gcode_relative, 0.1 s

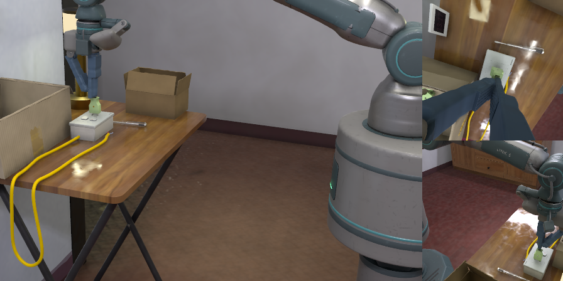R 777 78 106, 0 4 -100, -100 -3 0, 0. Camera 105 1354 505, 25 -91 -34, -96 -28 4

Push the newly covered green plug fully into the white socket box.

G91 G1 X-1.5 Y-0.5 Z-4.4
